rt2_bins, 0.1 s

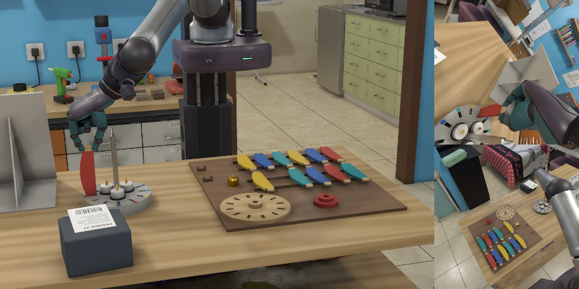R 621 -408 149, -23 -4 -97, -1 -100 4, 6, tips 15 31 125, 16 60 126, 6 45 64, -10 42 57, -22 42 52. Base. Camera 1966 -395 561, -93 20 -30, 21 98 -3

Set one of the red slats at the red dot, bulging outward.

0 128 128 128 128 128 128 215 128 125 128 127 132 128 128 128 129 128 127 129 128 127 129 128 128 128
